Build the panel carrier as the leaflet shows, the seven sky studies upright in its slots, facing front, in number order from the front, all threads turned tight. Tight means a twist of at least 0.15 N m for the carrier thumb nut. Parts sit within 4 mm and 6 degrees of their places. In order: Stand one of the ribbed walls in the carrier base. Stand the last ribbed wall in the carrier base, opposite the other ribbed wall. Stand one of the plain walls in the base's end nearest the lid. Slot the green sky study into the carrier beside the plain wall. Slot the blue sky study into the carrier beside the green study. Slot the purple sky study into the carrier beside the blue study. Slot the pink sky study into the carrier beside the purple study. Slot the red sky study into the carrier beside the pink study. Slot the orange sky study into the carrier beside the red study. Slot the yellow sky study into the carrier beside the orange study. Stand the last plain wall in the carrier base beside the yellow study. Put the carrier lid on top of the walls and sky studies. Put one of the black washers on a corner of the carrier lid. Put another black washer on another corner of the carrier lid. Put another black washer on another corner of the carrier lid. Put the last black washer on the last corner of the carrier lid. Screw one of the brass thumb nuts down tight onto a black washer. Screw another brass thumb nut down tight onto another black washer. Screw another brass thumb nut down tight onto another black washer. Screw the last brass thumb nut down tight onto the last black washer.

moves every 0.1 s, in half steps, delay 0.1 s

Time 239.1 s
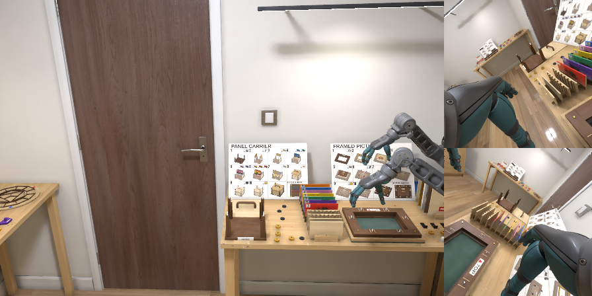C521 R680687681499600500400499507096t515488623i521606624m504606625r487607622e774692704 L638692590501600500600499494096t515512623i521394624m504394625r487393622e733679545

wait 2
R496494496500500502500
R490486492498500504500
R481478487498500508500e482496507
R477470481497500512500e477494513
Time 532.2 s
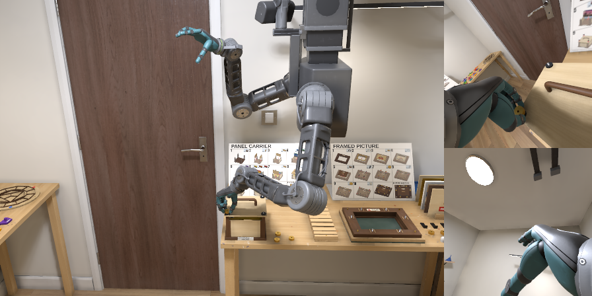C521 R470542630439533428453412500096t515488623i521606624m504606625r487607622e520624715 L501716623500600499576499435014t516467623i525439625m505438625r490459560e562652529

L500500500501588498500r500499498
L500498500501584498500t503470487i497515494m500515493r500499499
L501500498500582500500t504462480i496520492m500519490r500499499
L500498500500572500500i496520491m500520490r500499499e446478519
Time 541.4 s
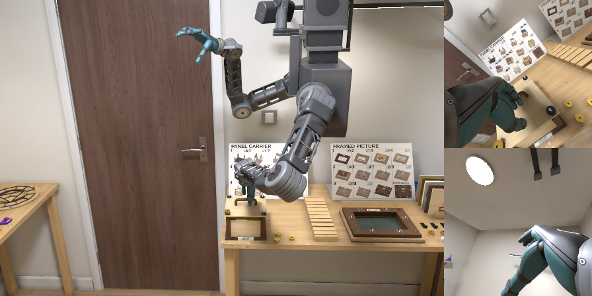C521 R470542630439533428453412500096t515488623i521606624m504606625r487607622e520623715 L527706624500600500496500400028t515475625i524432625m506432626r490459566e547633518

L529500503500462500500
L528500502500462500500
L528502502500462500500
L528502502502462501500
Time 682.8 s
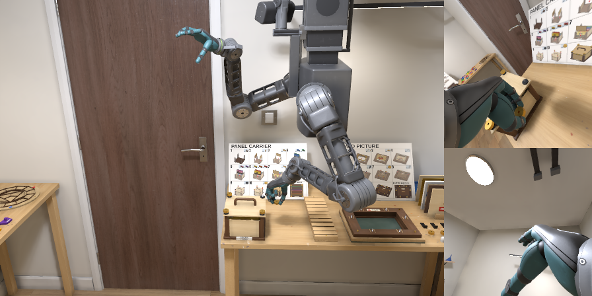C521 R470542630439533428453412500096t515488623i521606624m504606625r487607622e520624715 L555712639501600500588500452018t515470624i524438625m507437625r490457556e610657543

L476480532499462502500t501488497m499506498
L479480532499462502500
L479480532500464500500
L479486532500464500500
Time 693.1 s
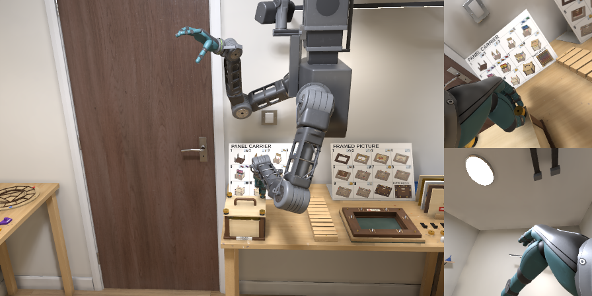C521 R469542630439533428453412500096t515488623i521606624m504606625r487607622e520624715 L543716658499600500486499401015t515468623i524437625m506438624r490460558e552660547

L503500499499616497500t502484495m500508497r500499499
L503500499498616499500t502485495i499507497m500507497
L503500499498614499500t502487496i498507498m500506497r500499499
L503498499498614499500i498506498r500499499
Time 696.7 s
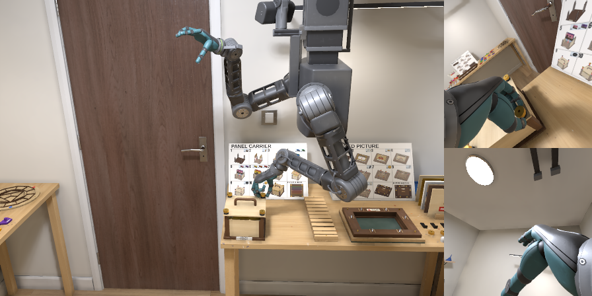C521 R470542630439533428452412499096t515488623i521606624m504606625r487607622e520624715 L543716658501600501600499492023t515472624i524434625m506435626r490460566e613665574

L499496504t501493498i499503499m500503498e484506530
L499498502497520501500t503480493i498509497m500509496r500500498e461520464
L499500502499572502500t504470488i498513495m499513494r500500497
L498500499499602502500t503475490i499512496m499511495
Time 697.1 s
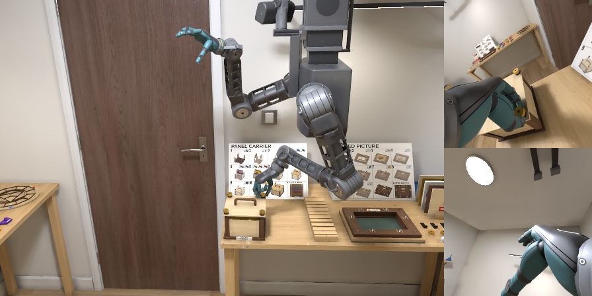C521 R470542630439533428453412500096t515488623i521606624m504606625r487607622e520624715 L543716659500600500600500496016t515469624i523437625m506439624r490460564e608667575

L500500500499614502500t503474490i499513495m499511495r500500497
L499500502500616500500t502477491i498513496m500510496r500500497
L499498502500616500500t502478492i498511496m500509496
L499498502500614500500t501481493i498510497m501508497r500500497
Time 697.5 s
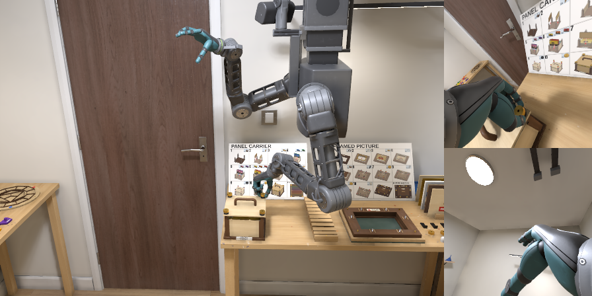C521 R470542630439533428453412500096t515488623i521606624m504606625r487607622e520624715 L543716658500600499565500424015t516468624i524437625m505440624r490460561e587668554

L500498500500612500500t500483494i498509497m500507497
L500498500501612498500t500485496i498508498m500506498r500499497
L502498501499610497500t500487496i498507498m500506498
L500498500498610499500t500488497m501505498
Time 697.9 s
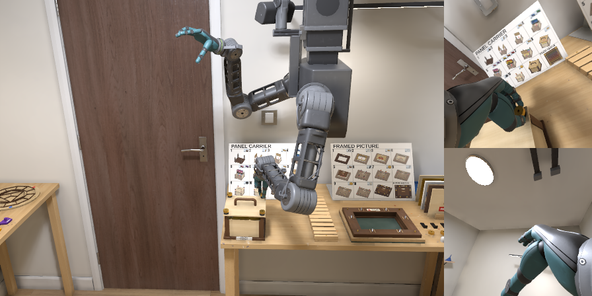C521 R470542630439533428453412500096t515488623i521606624m504606625r487607622e520624715 L543716658499600500500500400016t515468624i524436625m505439625r490459558e561663547

L500498500498614499500t499490497i499506498r500499499
L501498498499616497500t499491497i499507498m500505498
L500498500499616497500i499507498r500499499
L500498500498616499500r500499499
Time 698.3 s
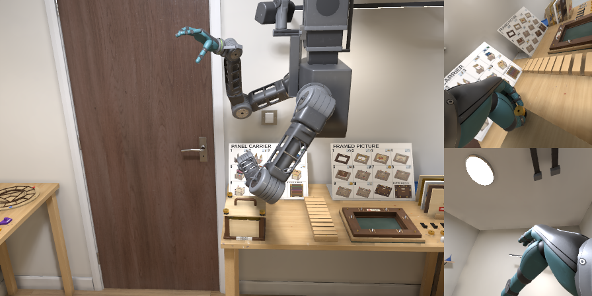C521 R470542630439533428453412500096t515488623i521606624m504606625r487607622e520624715 L543716658500600500421500439017t515468624i524436625m506438625r490458556e531653559

L499498502498616499500t500488496i498508497m500507497
L499498502498616499500t500486496i498509498m500508497
L499498502499616502500t501485495i498509497
L499496502499616502500t501483494i499510497m500509496
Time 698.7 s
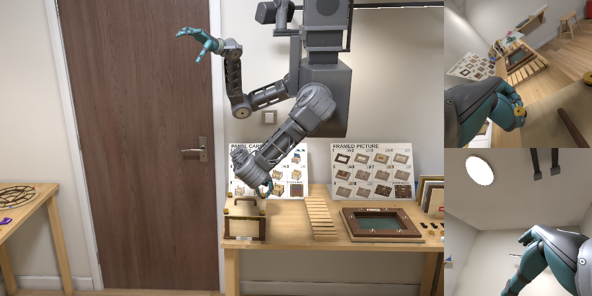C521 R470542630439533428453412500096t515488623i521606624m504606625r487607622e520624715 L543716658500600501400500508016t514468624i524436625m506438625r490457556e524649575

L499498502497616501500t501484495
L497498501497594501500t501485495e500482572
L497496501499550502500i498509497m500508497
Li498508498
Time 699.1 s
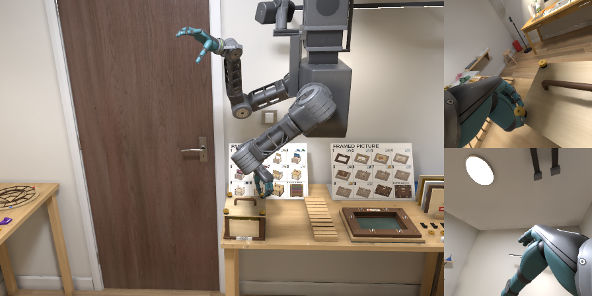C521 R470542630439533428453412500096t515488623i521606624m504606625r487607622e520624715 L543716659501600500432500574016t514469624i524437625m506439625r490457556e521644595

Lt501486496m500507497
hold
Lt500492498i499504499m500504499
L498496499500496500500t500499500i500500499m500501500e506508494
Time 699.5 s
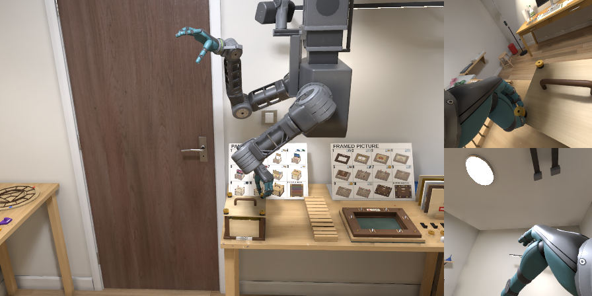C521 R470542630439533428453412500096t515488623i521606624m504606625r487607622e520624715 L543715659500600500433500574016t514469624i524437625m506439625r490457556e521644596

L498494499500476500500t500502500i500498500m500498500e510518478
L498496499500434500500t500503500i500496500m500496500
L499498497500400500500t501503499
L499500497501386498500
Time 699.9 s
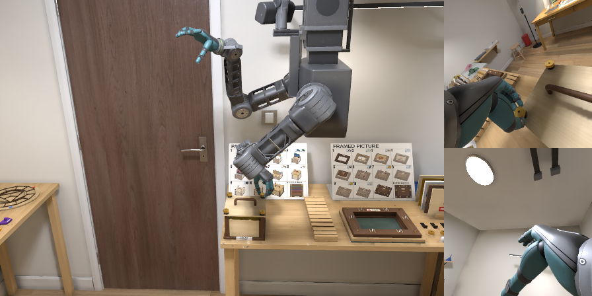C521 R470542630439533428453412500096t515488623i521606624m504606625r487607622e520624715 L542715658500600500413500550023t514472624i524434625m506435625r490457556e523647591

L501500498503384499500
L501500498503386499500
L501502498503386499500m500499500r500500501
L503502499503386499500t500501501r500501504
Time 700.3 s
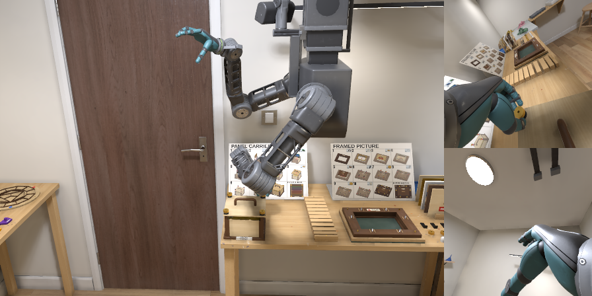C521 R470542630439533428453412500096t515488623i521606624m504606625r487607622e520624715 L542715658500600500408500460026t515473623i524432625m506433625r490457556e533655565

L503502499503386499500m500499500
L503500499503386499500r500501503
L502500501503386499500r500501503
L503500502503386499500m500499500r500501504
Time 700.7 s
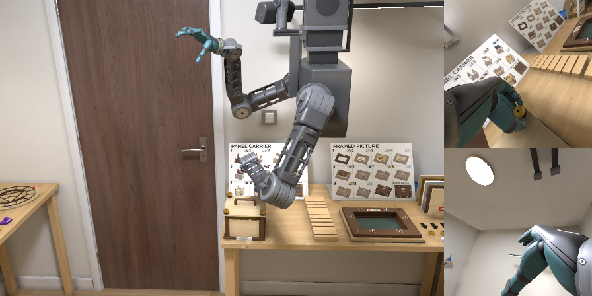C521 R470542630439533428453412500096t515488623i521606624m504606625r487607622e520624715 L543715658500600499458499409027t514474624i524432625m506433625r490459560e544659552

L503500502503386499500
L503500502502384501500r500500503
L502500504502384501500r500500502
L502500504501384503500r500500502
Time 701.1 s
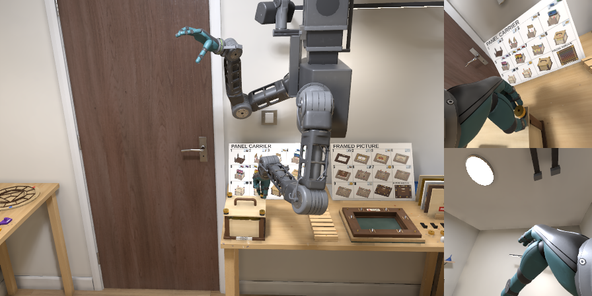C521 R470542630439533428453412499096t515488623i521606624m504606625r487607622e520624715 L543716658502600500549499413028t514474624i524432625m506432625r490459564e580667551

L502500501501386503500
L502500501499386502500
L500500500499384502500t501495500i500505500m501505500r500500501
L501498503499384502500e577476626
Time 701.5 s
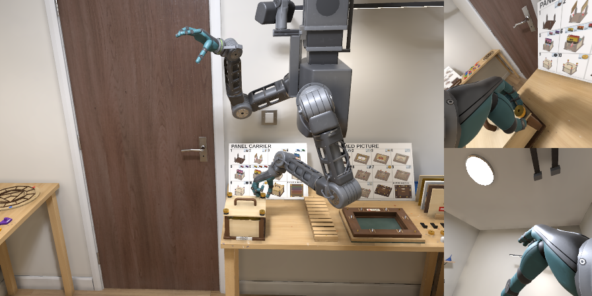C521 R470542630439533428453412499096t515488623i521606624m504606625r487607622e520624715 L543716658501600500594499467028t514474624i524432625m506432625r490459565e605667566

L501498503499406502500t500495500i500505500m500505500e527488593
L498496503498452503500t501494498i499503498m500503498r500500499
L500498500499508502500t502483494i499507497m499506496r500500497e501502496
L500500500499562502500t504476491i498509497m499509496e480510436
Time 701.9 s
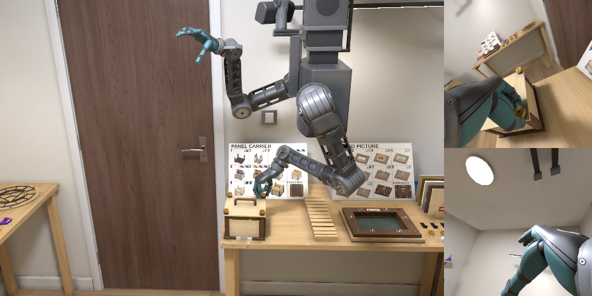C521 R470542630439533428453412500096t515488623i521606624m504606625r487607622e520624715 L543716659500600500598500518019t514470624i524437625m506438625r490459566e614664584

L498500499499598502500t504474490i498512497m499510496r500500497
L497500501500612500500t504471488i498515495m500512495r500500497e415520380
L499500502500614500500t503472488m500510495
L499500502500616500500t503473489i498516495m500511496r500500497
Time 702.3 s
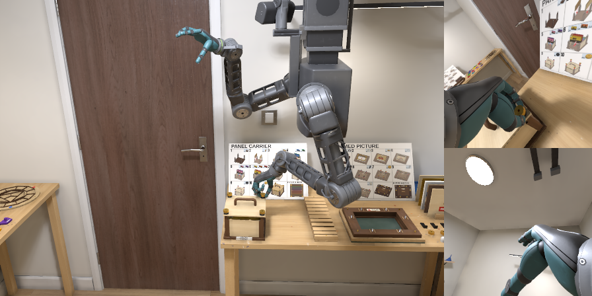C521 R470542630439533428453412500096t515488623i521606624m504606625r487607622e520624715 L543716658500600500587500451015t515468623i524437625m506440624r490459562e605667566

L501498503500614500500t502475491i498514496m500509497e339492413
L502498501501612498500t502478492i498512496m500508497r500499497
L502498501499612497500t502483495i499509498m500505498r500499497
L503498499499612497500t502488496i499507498m500504498
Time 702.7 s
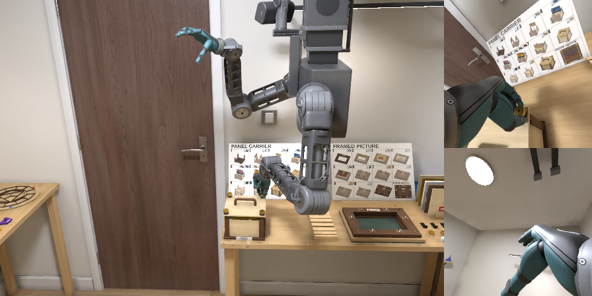C521 R469542630439533428453412500096t515488623i521606624m504606625r487607622e520624715 L543716658499600500523500403015t515468624i524437625m506439625r490459558e573666548

L503498499498614499500t501492498i499505499m500502499r500499498e358458518
L503500499498616499500t501494498i499504498m500502499
L502498501499616497500t500495499i499506498r499499499
L501498498497616498500t501493498m500503499e418476582
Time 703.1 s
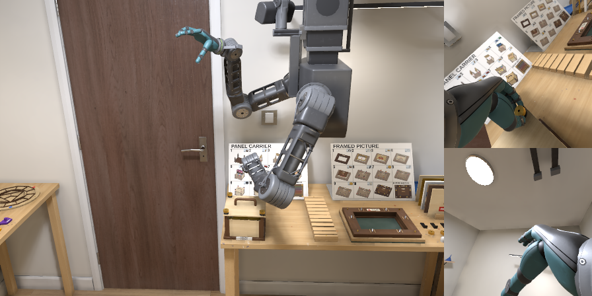C521 R470542630439533428453412500096t515488623i521606624m504606625r487607622e520624715 L543716658499600500444499417017t515469624i524436625m506438625r490458556e543657551

L501498498497616498500t501488497i499508498m500505498
L500498500498616499500t502485495i499510497m500507497
L500496500497614501500
L500496500497614501500i498511497m499508497
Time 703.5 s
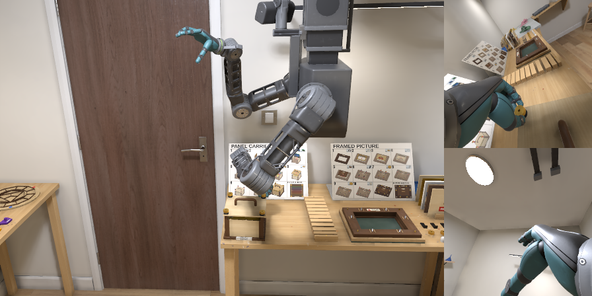C521 R470542630439533428453412500096t515488623i521606624m504606625r487607622e520624715 L543715658500600501401500486016t515468624i524436625m507438625r489457556e528652569

L497498501497614501500t501487496m499507497
L496498502497614501500
L496498502498596503500i499510497m500506498
L494496501499554502500t502488496e500490539
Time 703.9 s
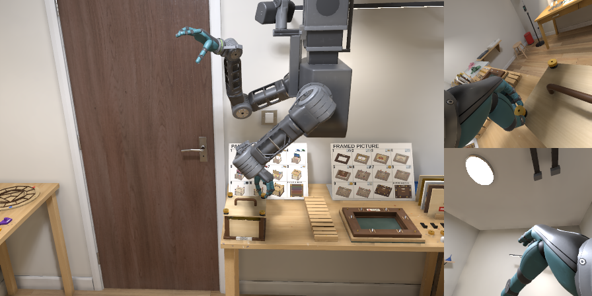C521 R470542630439533428453412500096t515488623i521606624m504606625r487607622e520624715 L543715659500600501427500568016t514468624i523436625m506438625r489457556e522645594

hold
L497498498499502502500t502489497i499508498m500505498
hold
Lt501493498i499504499m500503499
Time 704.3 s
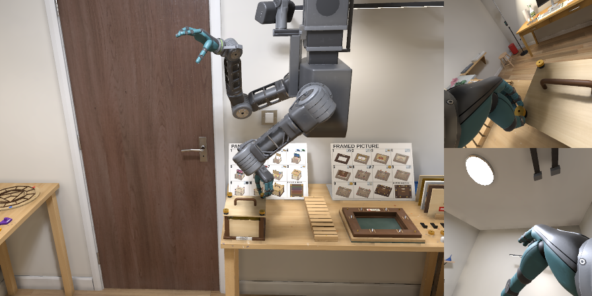C521 R470542630439533428453412500096t515488623i521606624m504606625r487607622e520624715 L543715659501600500433500574016t514469624i524437625m506439625r489457556e522645595

L495496497t500499500i500501500m500501500
L495496497500480500500t500502500i500498500m500498500
L496496495500436500500t500503500i500496500m500496500
L498498496502400501500t501503500i500496500m500496500
L499500497500386500500
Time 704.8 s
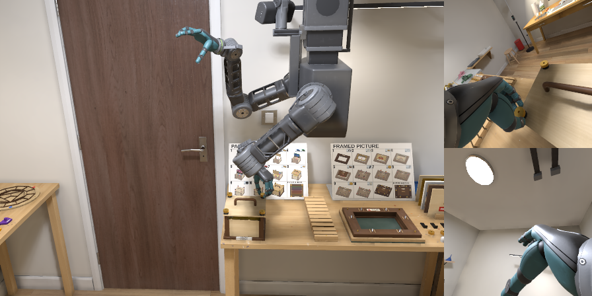C521 R470542630439533428453412500096t515488623i521606624m504606625r487607622e520624715 L542715658500600500415500552023t514472624i524434626m506434625r489457556e524648587

L501502498501384498500m500500499
L501502498503384499500
L501502498503384499500t500501500m500499500r500501502
L501500498503386499500m500499500
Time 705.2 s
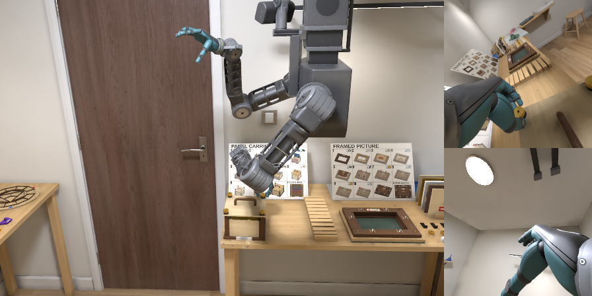C521 R470542630439533428453412500096t515488623i521606624m504606625r487607622e520624715 L542715658500600500404499471026t514473624i524432626m506433625r489457556e532655566

L500500500503386499500r500501502
L501502498503384499500
L503502499503384499500
L503500502503386499500r500500502
